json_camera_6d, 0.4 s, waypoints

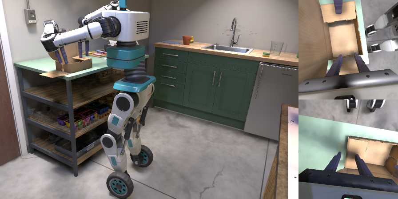R -515 -348 1801, -12 88 47, -48 36 -80, 58. L -610 -269 1623, 13 83 55, 88 16 -46, 49. Base. Camera 1307, 5 -93 -37
{"right": {"position": [-0.515, -0.348, 1.801], "rotation": [0.868, 0.317, -0.383, -0.484, 0.361, -0.797], "gripper": 0.058}, "left": {"position": [-0.610, -0.269, 1.623], "rotation": [0.464, -0.538, 0.703, 0.876, 0.160, -0.456], "gripper": 0.049}, "base": [0.000, 0.000, 0.000]}

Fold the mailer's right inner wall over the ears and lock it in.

{"right": {"position": [-0.524, -0.306, 1.810], "rotation": [0.867, 0.320, -0.383, -0.476, 0.298, -0.827], "gripper": 0.042}, "left": {"position": [-0.612, -0.259, 1.627], "rotation": [0.461, -0.533, 0.710, 0.877, 0.153, -0.455], "gripper": 0.050}, "base": [0.000, 0.000, 0.000]}
